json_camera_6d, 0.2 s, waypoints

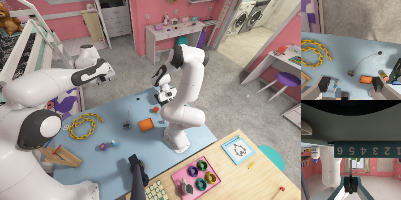R 197 16 1017, 40 89 -22, 91 -34 25, 4. L -365 -144 851, 0 59 81, 84 -43 32, 80. Camera 904, 0 -59 -81
{"right": {"position": [0.197, 0.016, 1.017], "rotation": [-0.152, 0.298, 0.942, 0.905, -0.341, 0.254], "gripper": 0.004}, "left": {"position": [-0.365, -0.144, 0.851], "rotation": [-0.536, -0.682, 0.497, 0.844, -0.433, 0.316], "gripper": 0.080}}

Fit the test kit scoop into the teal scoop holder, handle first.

{"right": {"position": [0.197, 0.016, 1.016], "rotation": [-0.154, 0.294, 0.943, 0.903, -0.347, 0.255], "gripper": 0.000}, "left": {"position": [-0.365, -0.144, 0.851], "rotation": [-0.536, -0.682, 0.497, 0.844, -0.433, 0.315], "gripper": 0.080}}
